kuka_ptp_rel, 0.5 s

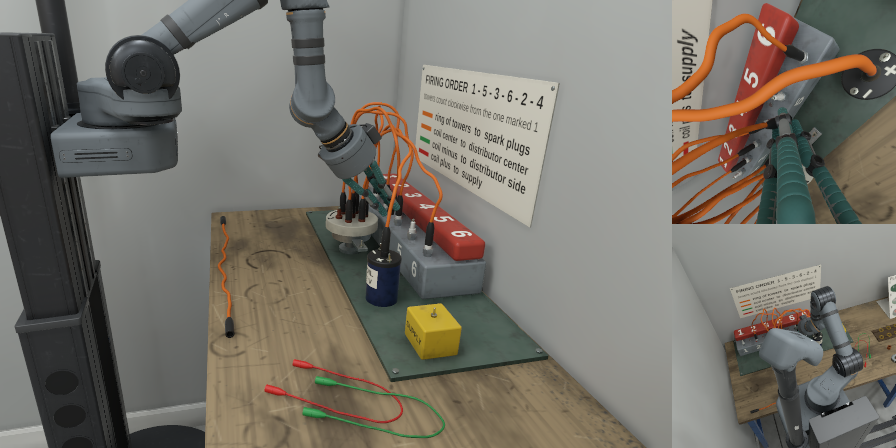R joints 67 -69 46 129 2 -41 44, 591 -104 177, 63 10 -77, -27 -90 -34, 20. Torso joints 942. Base. Camera 174 -991 515, 29 88 -37, 95 -31 3

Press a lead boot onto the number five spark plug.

PTP_REL {A1 -2.21, A2 0.69, A3 5.31, A4 -6.73, A5 8.50, A6 -4.21, A7 -0.72}
GRIP(10.3)
